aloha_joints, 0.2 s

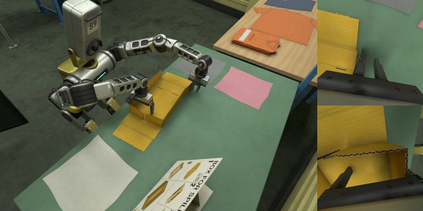R joints 127 11 -117 104 -57 67 -9, 368 0 834, 2 0 -100, -100 6 -2, 108. L joints 110 24 -121 44 -60 93 -78, 580 267 850, -8 0 -100, 100 -5 -8, 22. Torso joints 218. Base. Camera 729 -552 1622, -28 59 -76, 89 45 2
[1.915, 0.414, -2.108, 0.773, -1.047, 1.620, -1.358, 0.20, 2.223, 0.186, -2.034, 1.816, -0.994, 1.162, -0.156, 0.98, 0.218, 0.000, 0.000, 0.000]

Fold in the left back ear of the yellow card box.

[1.927, 0.446, -2.114, 0.826, -1.045, 1.655, -1.342, 0.20, 2.188, 0.181, -2.045, 1.796, -0.986, 1.161, -0.177, 0.95, 0.217, 0.000, 0.000, 0.000]
